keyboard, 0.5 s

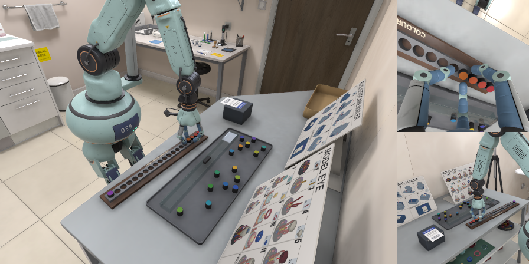R -28 567 743, -1 100 1, 64 0 77, 36, tips 0 -26 146, 23 13 147, -23 14 147. Base. Camera 604, 1 58 81, 100 -2 0

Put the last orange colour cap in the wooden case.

> d54 r48 s7 e8
